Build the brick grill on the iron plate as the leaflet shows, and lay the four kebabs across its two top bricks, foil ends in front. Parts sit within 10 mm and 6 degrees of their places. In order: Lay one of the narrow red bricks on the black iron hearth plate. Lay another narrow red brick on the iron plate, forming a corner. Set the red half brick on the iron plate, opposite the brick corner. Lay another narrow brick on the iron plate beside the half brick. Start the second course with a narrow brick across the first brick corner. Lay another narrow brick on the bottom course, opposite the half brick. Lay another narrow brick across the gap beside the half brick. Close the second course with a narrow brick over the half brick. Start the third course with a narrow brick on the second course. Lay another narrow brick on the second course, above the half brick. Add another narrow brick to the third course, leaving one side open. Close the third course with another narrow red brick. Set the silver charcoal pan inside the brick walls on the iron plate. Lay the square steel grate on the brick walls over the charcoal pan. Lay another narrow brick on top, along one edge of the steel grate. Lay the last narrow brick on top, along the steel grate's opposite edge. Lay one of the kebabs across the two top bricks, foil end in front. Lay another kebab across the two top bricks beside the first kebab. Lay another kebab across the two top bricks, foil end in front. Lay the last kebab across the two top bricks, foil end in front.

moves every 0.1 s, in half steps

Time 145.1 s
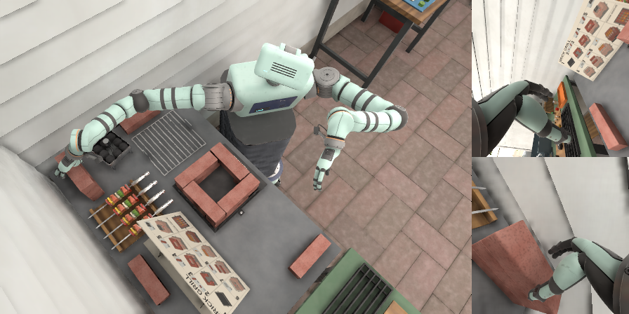C565 R361786362478595523429500430071t513497604i520582606m506581606e422764430 L590736338517586451557532576072t513503605i520418605m506418605e663731398

R503542503t500513500i500489500m500489500
R503522501t500512500i500489500m500489500
Rt500511500i500490500m500489500
R501498504t500506500i500499500m500497499
Rt501521498i499493500m499491498
Rt503536493i499486499m499485496
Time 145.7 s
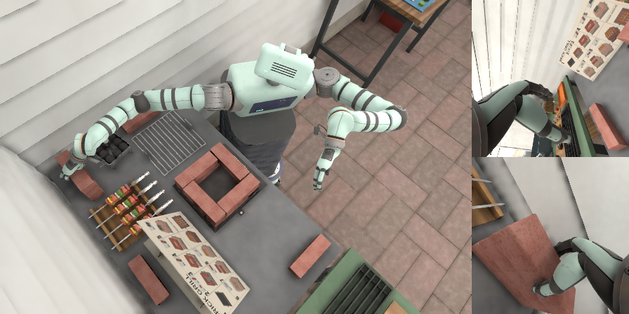C565 R361792362479595523428501430053t512506604i520572606m506572605e423767431 L590736338517586451557532576072t513503605i520418605m506418605e663731398

Rt504539490i499483498m499482495
Rt504539489i499481497m500480495
Ri499480497
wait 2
R505472502
R511448502498498501500
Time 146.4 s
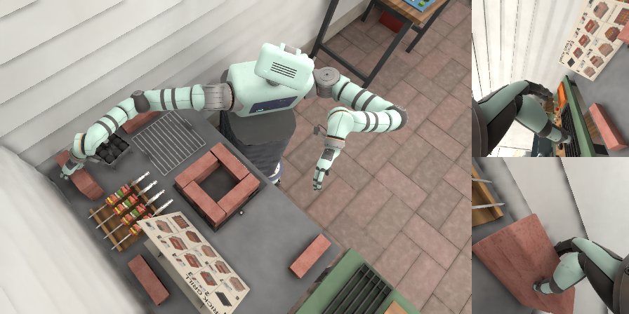C565 R361791363479595523428501431050t514508605i520572606m506572605e423766431 L590736338517586451557532576072t513503605i520418605m506418605e663731398

R539444496499490503500
R570448492499482503500
R592464488500474500500
R605482483500470500500
R609492483500468500500
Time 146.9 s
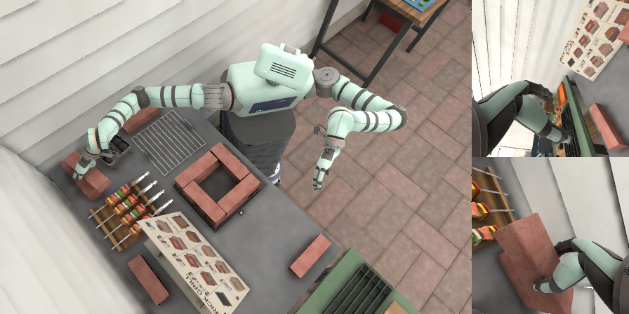C565 R379783359474595518442500418050t515508605i520572605m506572605e423767437 L590736338517586451557532576072t513503605i520418605m506418605e663731398

R609492483499468498500
R611494483499468498500
R610494485500470500500
R610492485500470500500
R609492483501468497500t500538488
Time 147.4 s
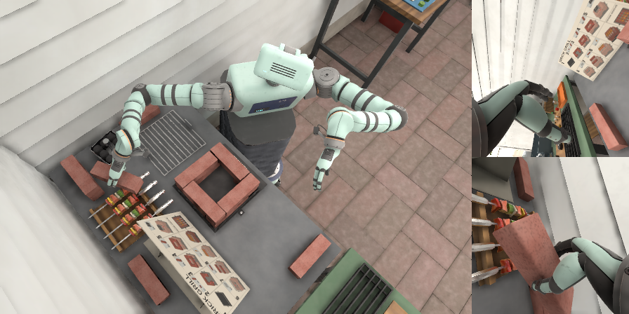C565 R408784354470595510468499405050t515508605i520572605m506572605e423768441 L590736338517586451557532576072t513503605i520418605m506418605e663731398

R609492483501468497500
R609492483499468498500e497496482
R609492483499468498500e497496475
R609492483500468500500e495488470
R610492485500468500500e495482465
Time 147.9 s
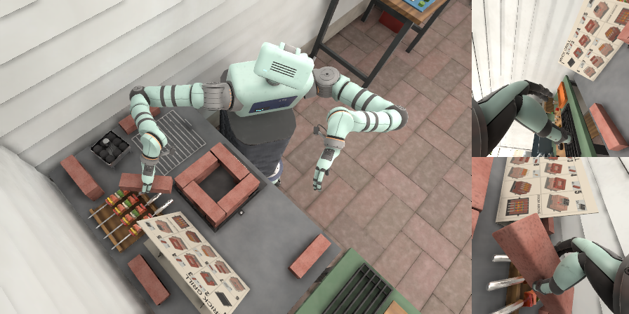C565 R437785349468595501498500400050t514509605i520572605m506572605e423765436 L590736338517586451557532576072t513503605i520418605m506418605e663731398

R610492485499470498500e496480456
R609490483499470498500
R609494483499468498500
R609490483499468498500
R608492486499468498500
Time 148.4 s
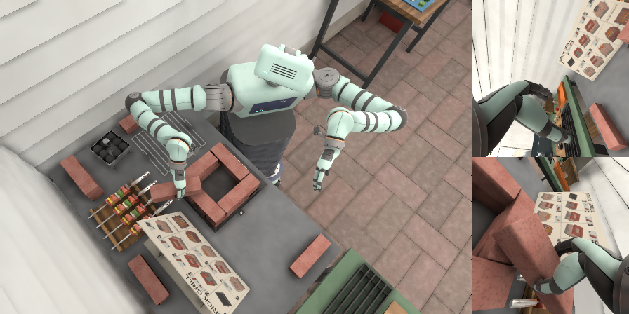C565 R466785344470595492527501404050t513509604i520572605m506572605e423756422 L590736337517586451557532576072t513503605i520418605m506418605e663731398

R608492486497468499500
R610492485498468501500
R609490483500468500500
R608490484499468498500
R606492485499468498500
